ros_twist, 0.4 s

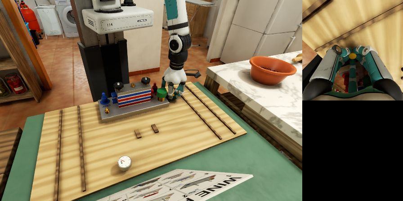R 502 80 33, 0 0 -100, -9 -100 0, 14, tips 0 -16 146, 14 -5 147, 9 12 146, -8 12 146, -14 -5 146. Base. Camera 914 -370 481, -61 48 -63, 60 80 3

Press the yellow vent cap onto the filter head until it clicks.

twist: {linear: {x: 0.000, y: -0.002, z: 0.030}, angular: {x: 0.00, y: 0.00, z: 0.00}}
gripper: {position: 0.001}
thumb: {thumb_x: 0.000, thumb_y: 0.000, thumb_z: 0.000}
index: {index_x: 0.000, index_y: 0.000, index_z: 0.000}
middle: {middle_x: 0.000, middle_y: 0.001, middle_z: 0.004}
ring: {ring_x: 0.001, ring_y: 0.001, ring_z: 0.003}
little: {little_x: 0.000, little_y: 0.000, little_z: 0.000}
cmd_vel: {linear: {x: 0.000, y: 0.000}, angular: {z: 0.000}}
